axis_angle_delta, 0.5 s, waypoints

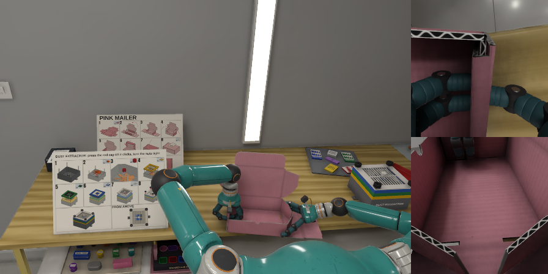R 522 -98 24, 21 90 -39, 97 -23 -1, 126, tips 0 -88 138, 12 89 138, -12 85 140. L 544 117 12, 0 0 -100, 20 98 0, 5, tips 0 10 126, 12 -11 129, -12 -11 129. Base. Camera -447 344 944, 87 -11 -48, -11 -99 3

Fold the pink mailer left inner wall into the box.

right position: -0.1 -0.6 0.2; rotation: -0.10 0.01 0.99 1.0; thumb: 0.0 -0.5 -0.5; index: 0.0 0.5 -0.4; middle: 0.0 0.5 -0.4
left position: 0.4 0.2 0.2; rotation: 0.37 0.84 0.40 0.3; gripper: 1.3; thumb: 0.0 0.5 0.0; index: 0.0 -0.4 0.1; middle: 0.0 -0.4 0.1
base: 0.0 0.0 0.0
